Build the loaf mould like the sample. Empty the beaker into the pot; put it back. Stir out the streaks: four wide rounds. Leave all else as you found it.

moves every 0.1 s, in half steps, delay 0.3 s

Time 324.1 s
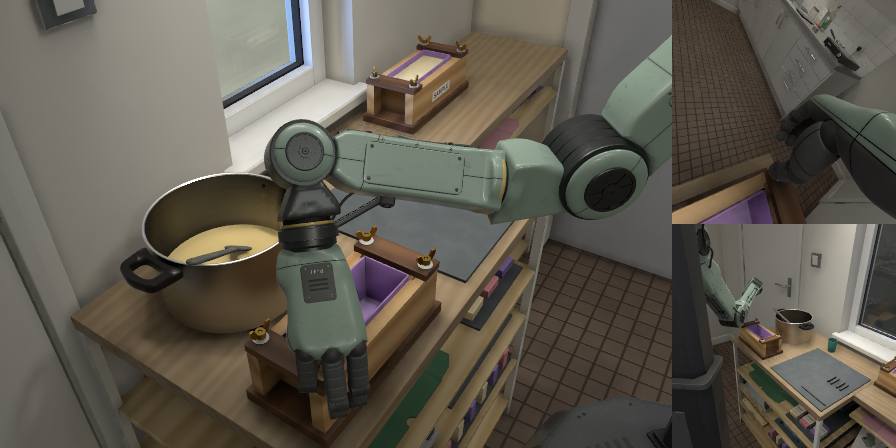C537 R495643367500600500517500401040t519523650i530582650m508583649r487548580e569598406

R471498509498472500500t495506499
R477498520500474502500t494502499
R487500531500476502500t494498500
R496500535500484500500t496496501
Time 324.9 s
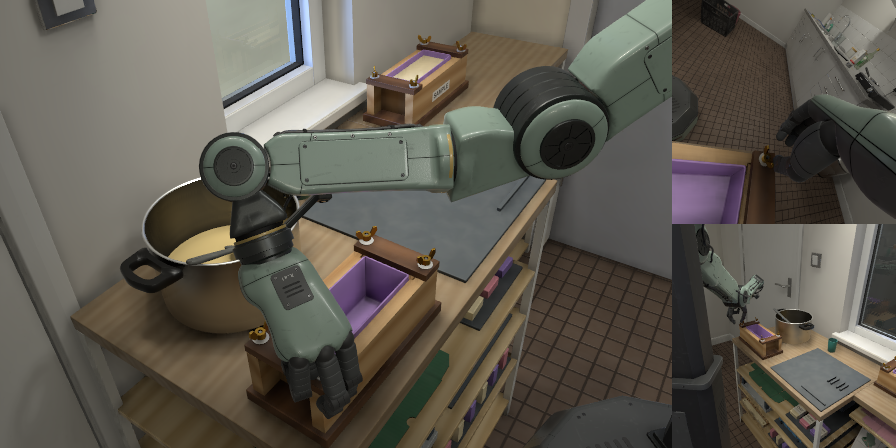C537 R489643369500600500552500415027t517536647i530582650m508583649r487548580e553581404

R528502495t505497501
R519500494t506500501
R508500497t506502500
R496502501t506505499
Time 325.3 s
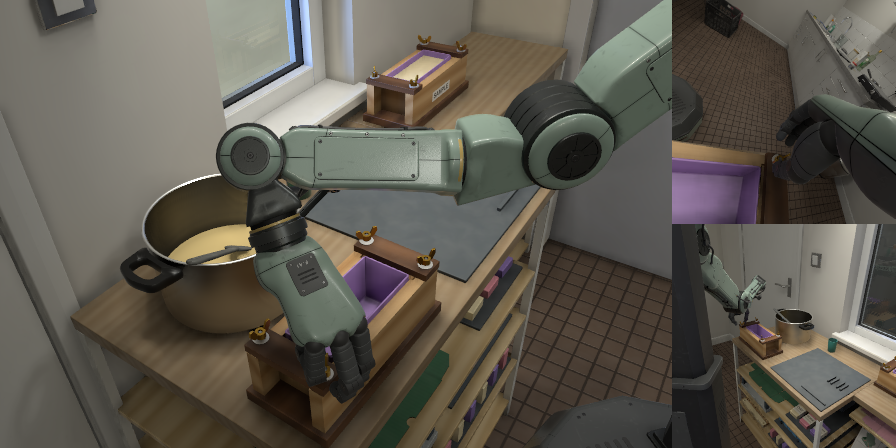C537 R493643373500600500552500415035t514528649i530582650m508583649r487548580e558587406

R488502502t505506499
R481502506t504506499
R475500509t502505500
R477500510t499502500
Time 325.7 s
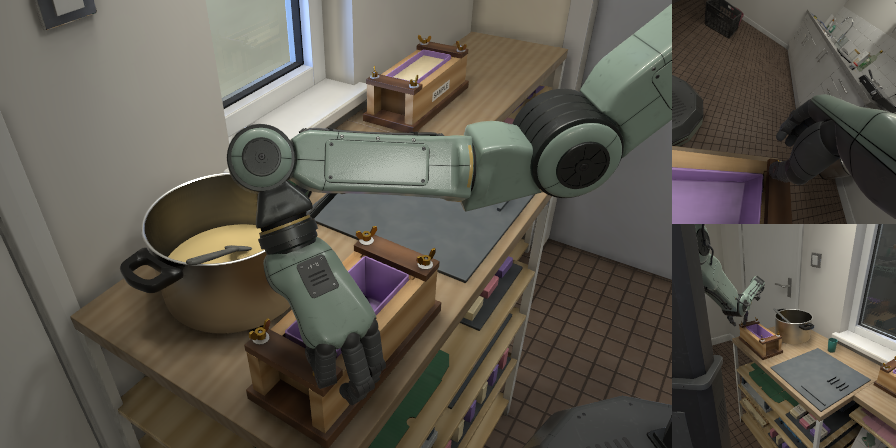C537 R495643373500600500552500415038t519525649i530582650m508583649r487548580e560589406

R483500507t497500500i500498500m500499500
R492502503t497503500i500495500m500496500
R498502500t498504500i500495500
R500504500i500495500m500496500
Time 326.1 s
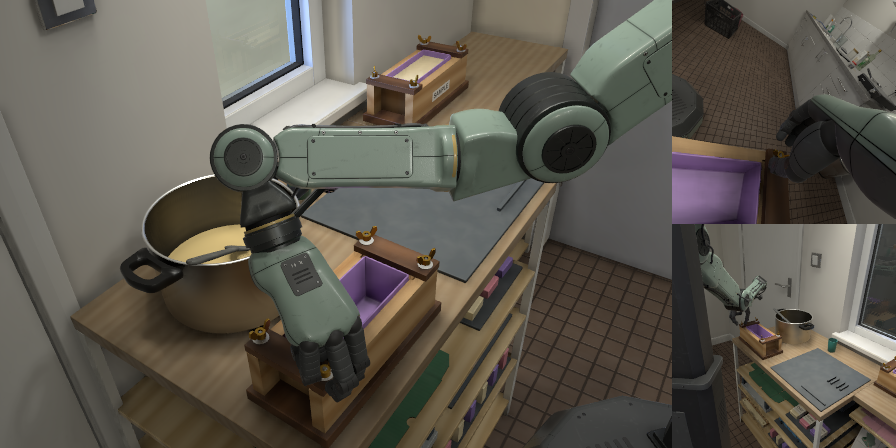C537 R490644374500600500552500415032t523531649i530582650m508583649r487548580e555584406

Rt500504500i500495500m500496500
Rt500504500i500495500m500496500
Rt500504500i500494500m500496500
Rt500504500i500494500m500496500
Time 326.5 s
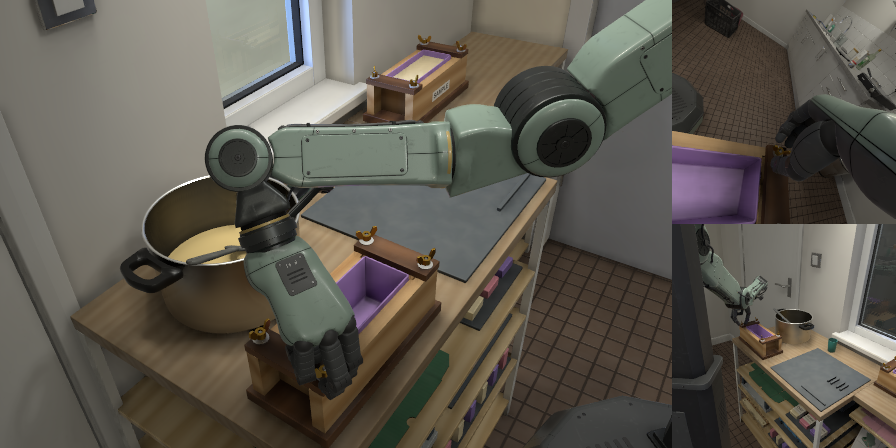C537 R489644375500600500552500415024t520534649i530577650m508579649r487548580e554583406

Rt500505500i500494500m500496501
Rt500505500i500494500m500496501
Rt500505500i500494500m500495500
Rt499500500i500499500m500494500
